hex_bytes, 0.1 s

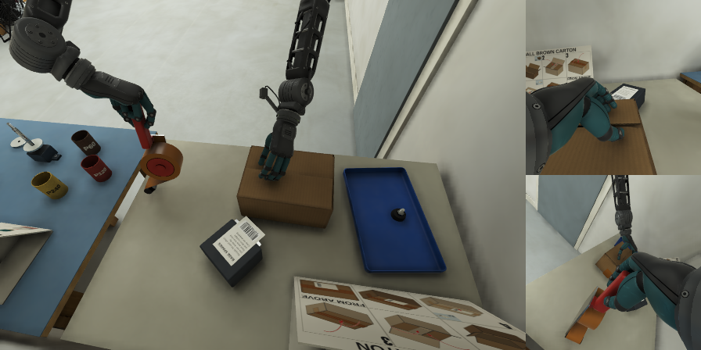R -322 409 468, 1 100 -7, 100 -1 6, 17, tips 17 29 125, 24 62 125, 6 61 126, -10 43 56. L -21 541 414, -48 84 -26, -13 22 97, 44, tips 15 -18 124, 21 -76 126, 4 -76 125, -12 -78 121. Base. Camera 1482, -3 81 58, 100 4 0

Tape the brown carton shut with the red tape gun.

78986574E79284D7F0FBF80D8527BE7F37D67E77FF7D97D98008008008008008008008008007C9800800800800800800800800800800800800800800800
